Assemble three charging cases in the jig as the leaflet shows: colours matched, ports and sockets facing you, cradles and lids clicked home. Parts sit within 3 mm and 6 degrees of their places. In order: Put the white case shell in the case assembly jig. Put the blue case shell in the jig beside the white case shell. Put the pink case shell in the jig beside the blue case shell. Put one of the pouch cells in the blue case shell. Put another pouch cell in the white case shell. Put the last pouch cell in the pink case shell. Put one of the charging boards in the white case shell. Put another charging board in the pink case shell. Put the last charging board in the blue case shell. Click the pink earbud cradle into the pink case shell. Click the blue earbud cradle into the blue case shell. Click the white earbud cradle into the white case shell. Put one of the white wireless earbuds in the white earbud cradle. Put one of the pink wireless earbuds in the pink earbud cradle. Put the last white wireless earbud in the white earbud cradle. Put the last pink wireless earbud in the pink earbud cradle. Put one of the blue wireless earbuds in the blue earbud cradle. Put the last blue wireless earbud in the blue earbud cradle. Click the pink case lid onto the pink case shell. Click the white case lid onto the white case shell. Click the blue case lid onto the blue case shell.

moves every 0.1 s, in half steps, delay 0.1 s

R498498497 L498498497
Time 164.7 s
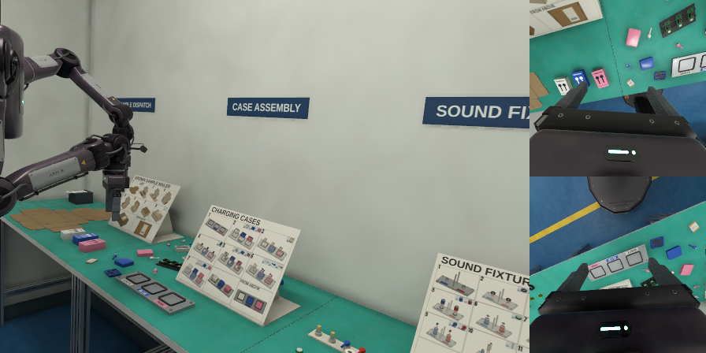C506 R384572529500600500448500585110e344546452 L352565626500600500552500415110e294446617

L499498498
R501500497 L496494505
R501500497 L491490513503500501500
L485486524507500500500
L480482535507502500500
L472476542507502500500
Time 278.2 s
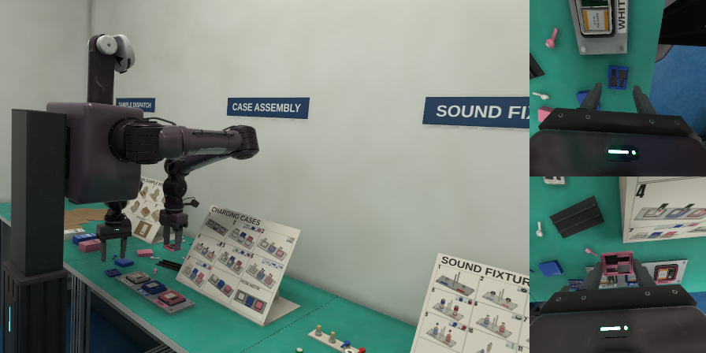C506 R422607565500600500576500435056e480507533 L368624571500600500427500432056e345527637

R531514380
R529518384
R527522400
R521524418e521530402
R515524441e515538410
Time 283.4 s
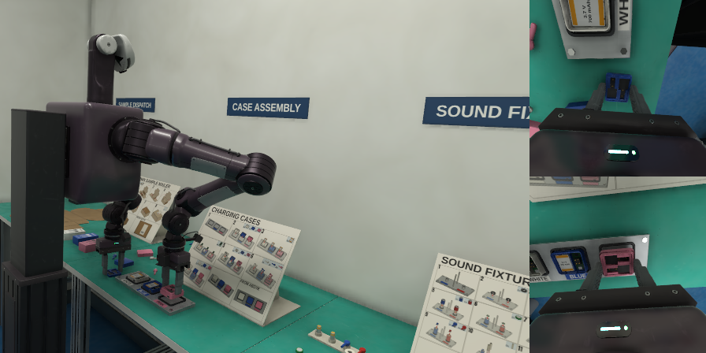C506 R434626524500600500576500435056e492526490 L368636571500600500427500432044e340536635

R499516498
R500514500 L499500498
hold
R499504498500500500510
R497502500500500500509
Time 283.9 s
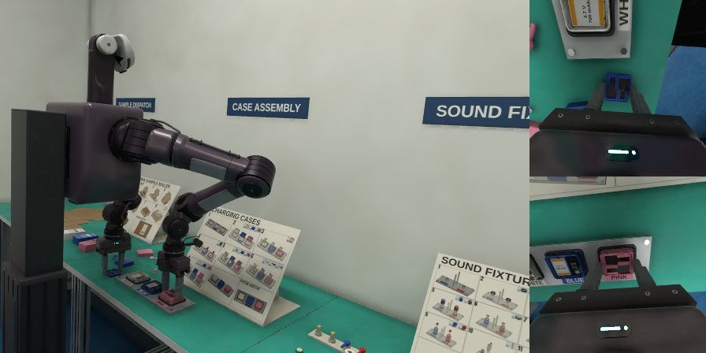C506 R434630524500600500576500435056e492528490 L368636571500600500427500432044e341536635

hold
R499498498
hold
hold
L499498498
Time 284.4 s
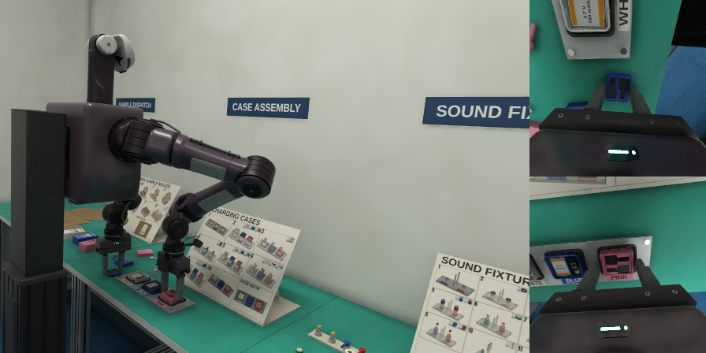C506 R434630524500600500576500435065e492528490 L368636571500600500427500432044e341536635

L499490498
L500476500
L502456499
R499498498 L508438493e528470505
R499490498 L524432482
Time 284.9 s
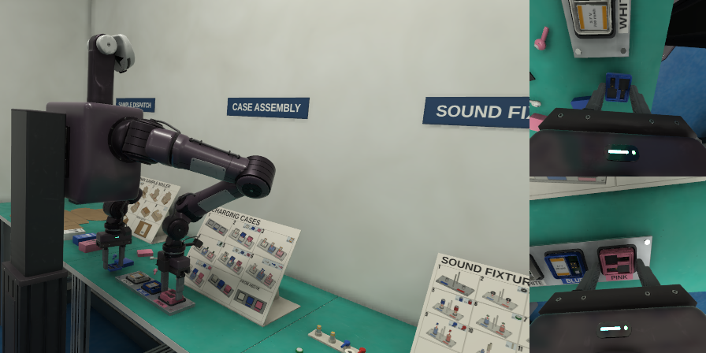C506 R434630524500600500576500435065e492528490 L369629571500600499427500431044e341534635

R500478500500500500492 L545436469500498500500e594468487
R506460500 L568456454501494502500e637458468
R514450501 L586474441501494502500e651450448
R535462504 L597484434500494500500e637446428
R558478502 L600488432500494500500e608464426
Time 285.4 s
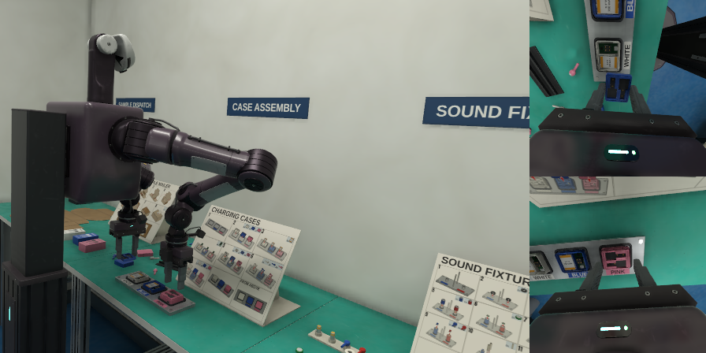C506 R436621525500600500576500435057e493523488 L387616560499600500430500429044e371523628

R579486490 L600486432499494498500e587464426
R591488474 L594484434499494498500e572466427
R595482454 L582490442499496498500
R593478440 L566498453499496498500
R589480435 L542512472
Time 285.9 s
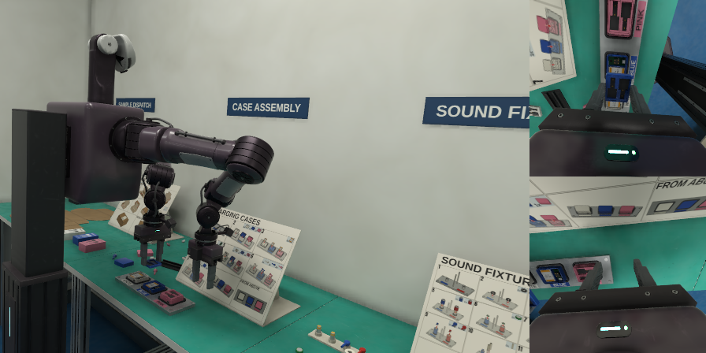C506 R461617518499600500576501435057e488515461 L413613542499600500434499425044e395515608

R586486441 L521524487e510526478
R571500451 L507522496e500528494
R553514464 L500512500e500512497
R531520478 Le502504496
R511518488
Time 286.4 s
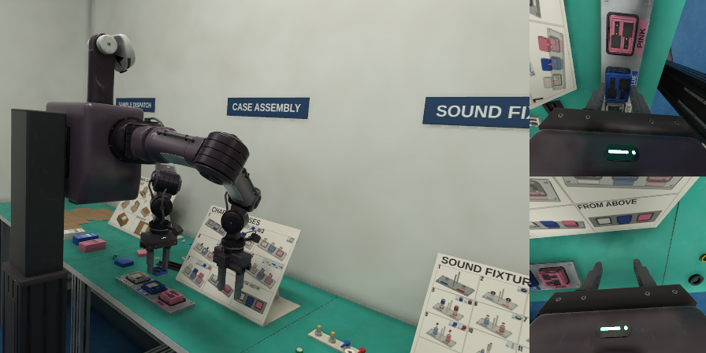C506 R481617504500600500576500435057e474513439 L418618539500600500434500425044e397519603

R500510497
R497502500
hold
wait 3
R496498501
hold
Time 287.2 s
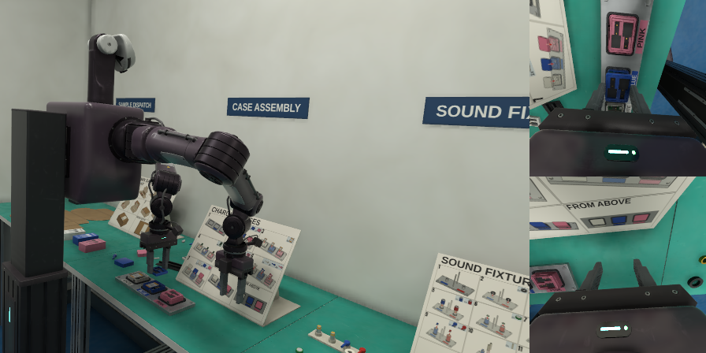C506 R482619503500600500576500435057e474513440 L418618539500600500434500425044e397519603

hold
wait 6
L491512505
L485524510
L485532510502500499500
L488536508
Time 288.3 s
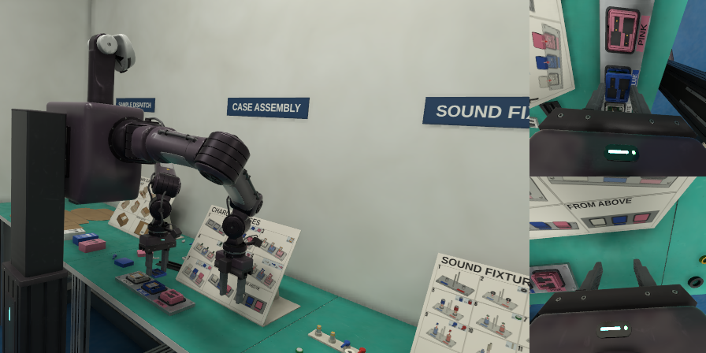C506 R482619504500600500576500435057e474513440 L416621540500600500434500425044e397521604

L493534504
L496528501
L497518500
L498512501e494518502
L497514500e491526502
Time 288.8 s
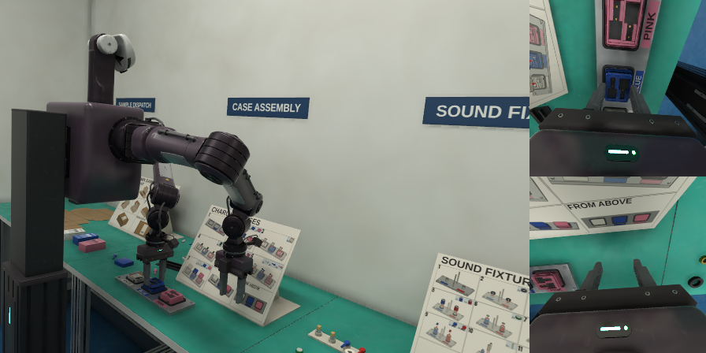C506 R482619504500600500576500435057e474513440 L415629541500600500434500425044e396526604

L497518500e493524501
R498498501 L497524500e496524495
L497530500
L497530500
L496526501
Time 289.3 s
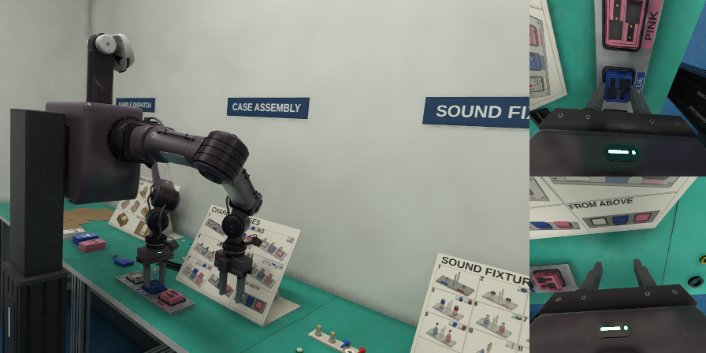C506 R481619504500600500576500435057e474513440 L415631541501600500434501425044e394530604

L496510501
R499498498 L496492501
L496478501
L497470500
L496480498
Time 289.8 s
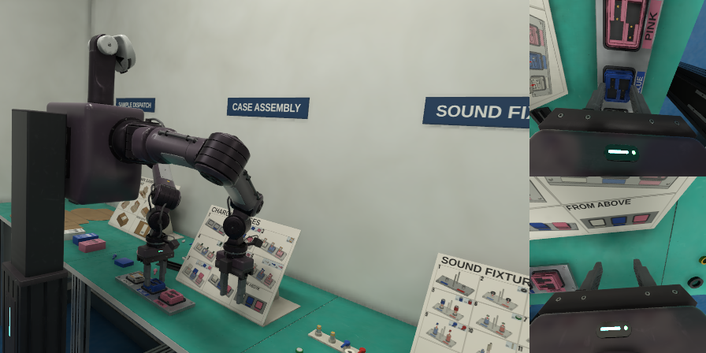C506 R482619504500600500576500435057e474514439 L415629541500600500434500425044e394529605

hold
hold
hold
L497508500
L497516500
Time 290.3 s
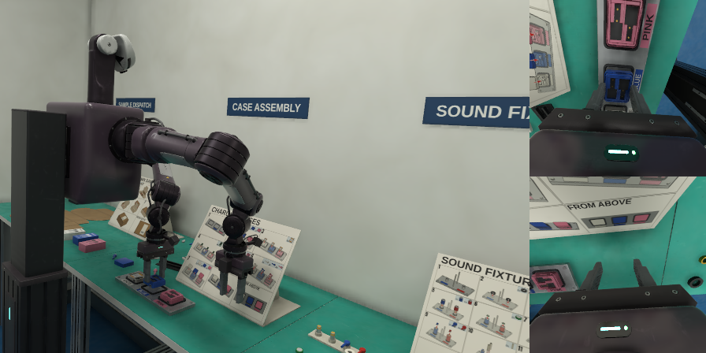C506 R482619504500600500576500435057e474513440 L415627541500600500434500425044e394528605

L497516500
L497512500
L497508500
L497504500500500500510
L497500500500500500509
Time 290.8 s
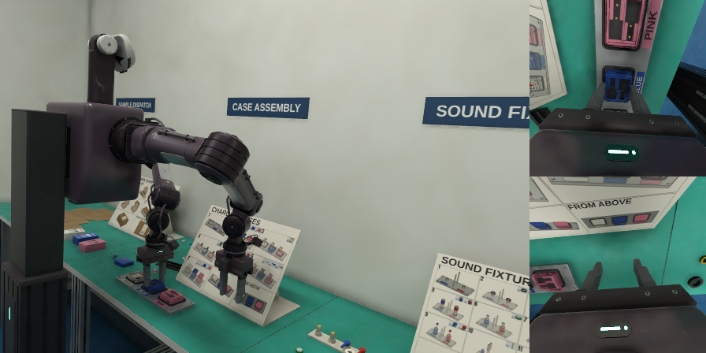C506 R482619504500600500576500435057e474513440 L415630541500600500434500425044e394530605

hold
hold
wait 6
R496498501
R491498508 L497490500
R482496519 L498478501500500500473
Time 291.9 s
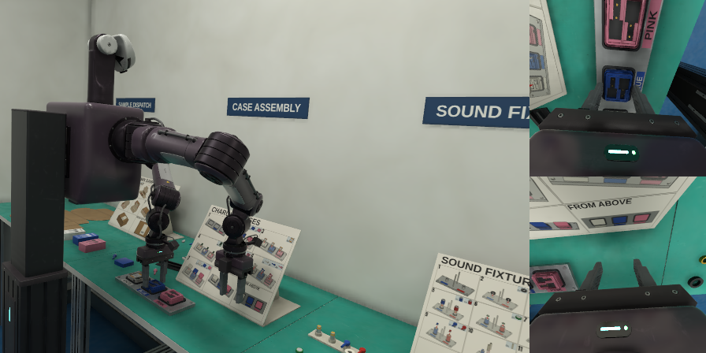C506 R481619504500600500576500435057e474513440 L415630541500600500434500425053e394530605

R468494533 L495462510500498500500
R453492549 L490450522500494500500
R437490568 L483456547500484500500e474464546
R425490581e561496606 L474470576500472500500e460450561
R420488588e559496629 L466484598500458500500e441452570
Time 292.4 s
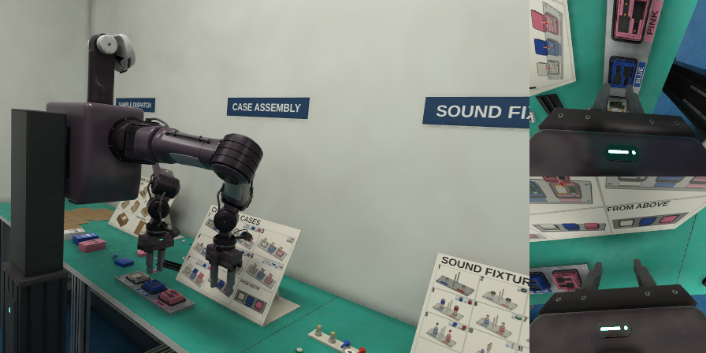C506 R471618515500600500576500435057e483514451 L413620547500600500439500421026e391524611

R419486592 L460494609500448500500e420470575
R416488592 L458500613500444500500
R415488591 L460500612500440500500
R415486591 L460500612500438500500e381502556
R417486591500504500500 L461498614500438500500e381498543
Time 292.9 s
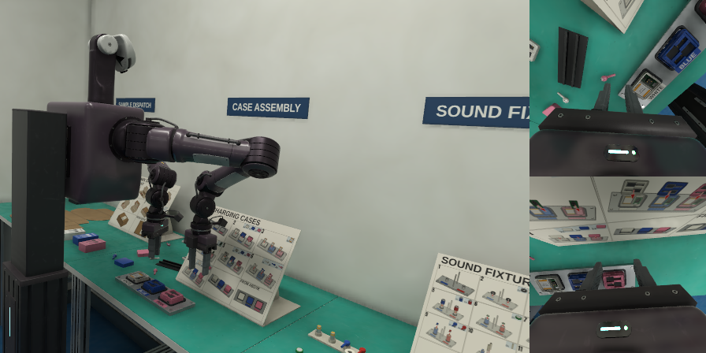C506 R449615541500600500576500435057e494515491 L403618577500600500484500401026e367516631

R419486592500508500500e467506638 L460498612500442500500e387486529
R417486594500510500500e451488636 L463496609501448502500
R421486595503512500500e444480621 L468502594501458502500
R431486597503514500500 L474512573502470499500
R456490599500512500500 L483520547502482499500
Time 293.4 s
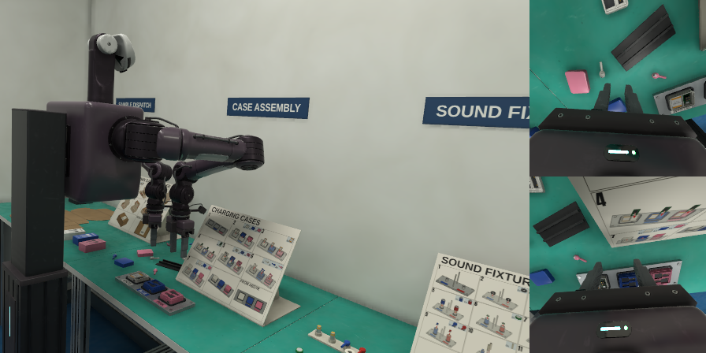C506 R426611567500600500570500429057e483514530 L393619607500600500536500407026e337514639

R480496605500508500500 L491522524501490502500
R504506608501504502500 L499518508501494502500
R521514612501502502500 L503510500
R526522612
R527528610 L499500496
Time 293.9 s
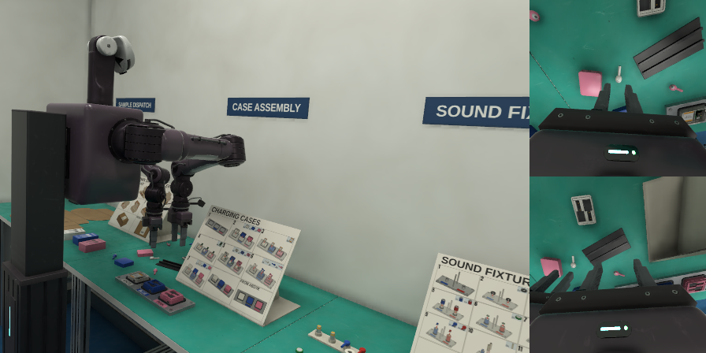C506 R422612598500600499565500424057e468515547 L391624615500600500545500411026e333516639

R523530594
R519532574
R515532548
R512526526
R508518512
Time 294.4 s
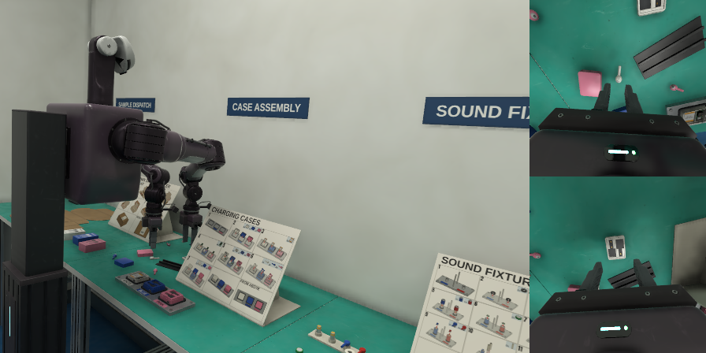C506 R427620622499600499565500424057e450521558 L391624615500600500545500411026e333516639

R504510502
R500504497
hold
hold
hold
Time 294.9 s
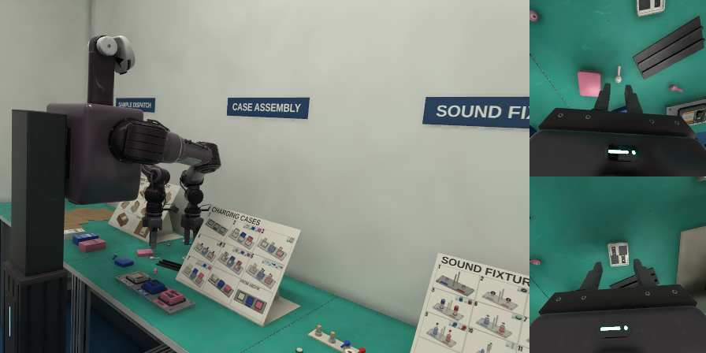C506 R428623624500600500565500424057e447523559 L391624615500600500545500411026e333516639

hold
R500498494
R503498492 L502498496
R503498492
hold
hold
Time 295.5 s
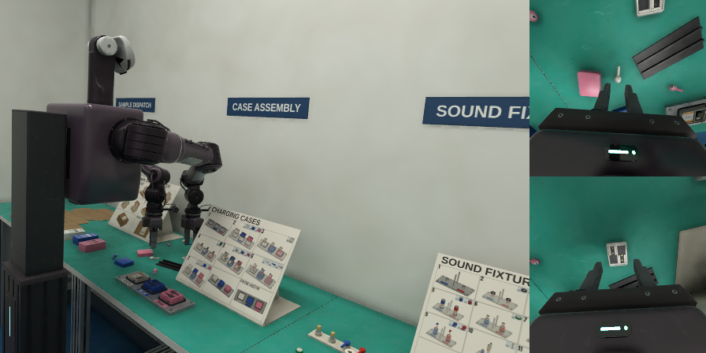C506 R429623623500600500565500424057e448523558 L391624615500600500545500411026e333516639

L500498497
hold
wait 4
R500512497 L500512497
R500526497 L500526497
R500534497 L499534498500498500500
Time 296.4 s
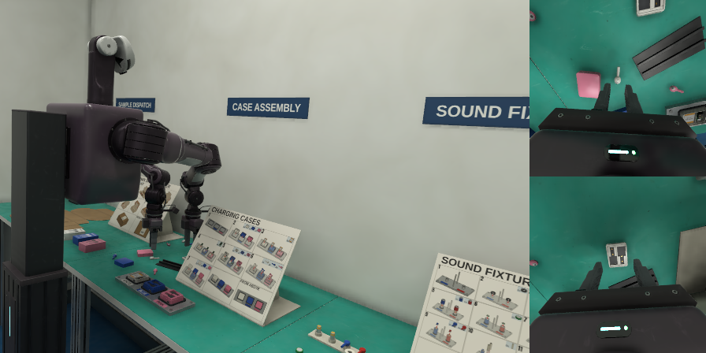C506 R429626623500600500565500424057e448524558 L391626614500600500545500411026e333517639

R500536497502498499500 L499536498e511514498
R500532497 L500534497
R500528497 L500528497
R499520496 L499520496
R500510497 L500510497
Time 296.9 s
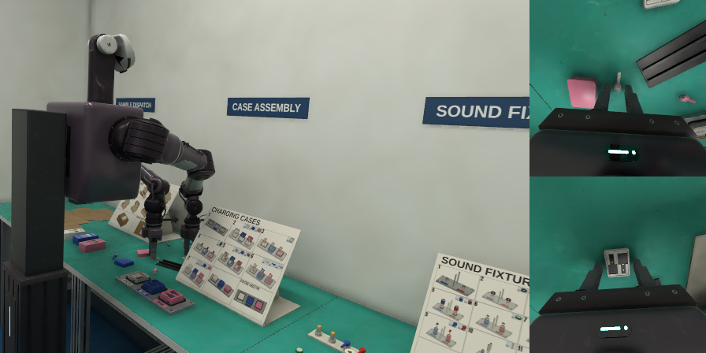C506 R429635623500600500566500425057e443530559 L391635615500600500546500411026e336521638

R499504496 L500504497
L500500497
hold
R502498496500500500481 L500498497500500500486
hold
R499498496
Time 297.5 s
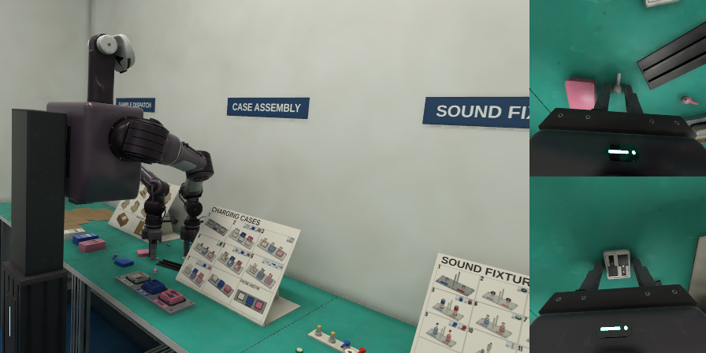C506 R429636623500600500566500425057e442531559 L391636614500600500546500411026e336522638

hold
hold
hold
hold
R502498496500500500492
hold
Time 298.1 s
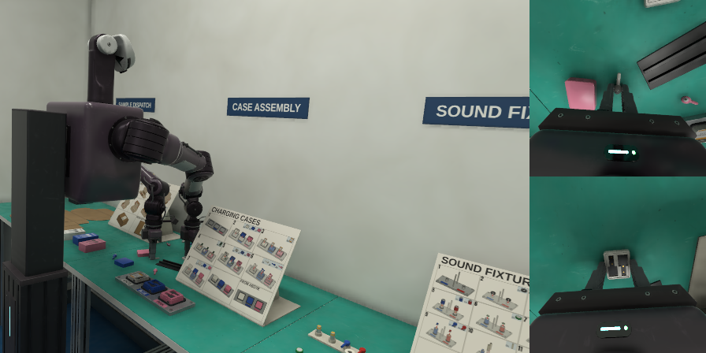C506 R429636623500600500566500425044e442531559 L391636614500600500546500411014e336522638

R499498496
hold
R499496496
R499488496
R500474494
R497456487
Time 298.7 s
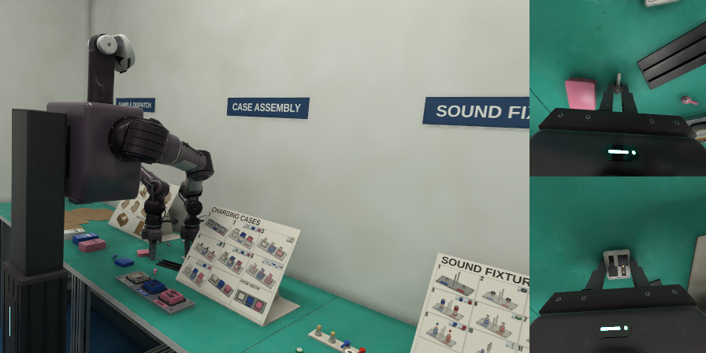C506 R429634623500600500566500425044e442530559 L391636614500600500546500411014e336522638

R492440475500502500500
R478434450498510501500
R465436424498522501500
R455446406500540500500
R450456397500558500500e550484469
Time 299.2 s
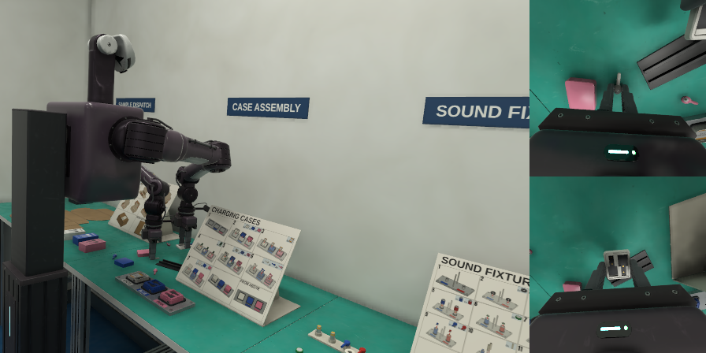C506 R423618611500600500556500417044e457521554 L391636614500600500546500411014e336522638

R446466393500572500500e537476476 L499490498
R446474390498580501500e524472485 L500476500
R445480389498584501500e516484488 L502458499
R447482387497584500500e511504491 L499444498
R451488392498576501500e502494499 L499440498
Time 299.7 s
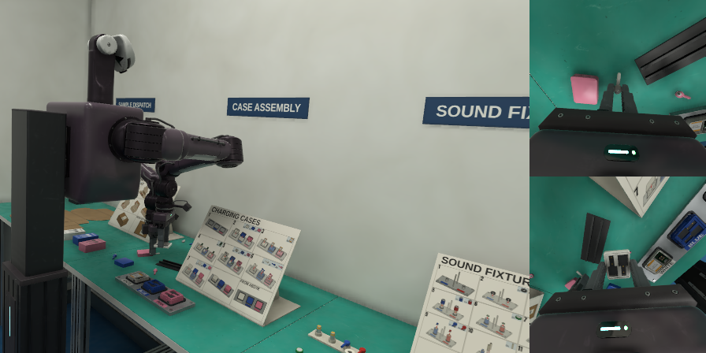C506 R408610582500600501487501401044e467516547 L391629615500600500546500411014e335520639

R456496398498566501500e488474511 L500444497
R463512412498554501500e480472517 L500464497
R471526430498542501500e479496516 L500482497
R482532455498528501500 L502482499
R492532475500516500500 L502476499
